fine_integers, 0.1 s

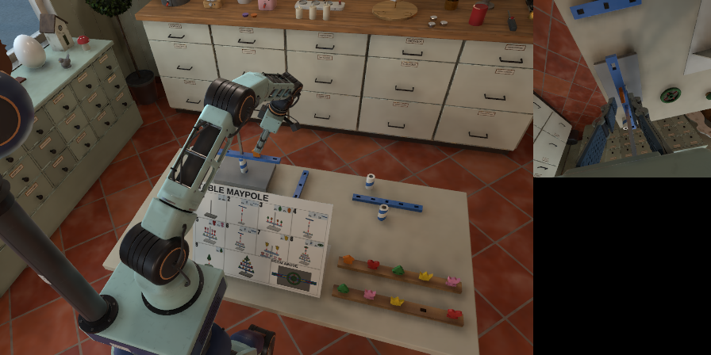R 645 -19 176, 0 41 -91, -100 -1 -1, 26. Base. Camera -293 -397 1065, 64 25 -72, 29 -95 -8
64487,-1860,17642,-20027,19774,4187,2612,0,0,0

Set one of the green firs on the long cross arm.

64446,-2305,18815,-20049,19772,4234,2612,2,-24,0
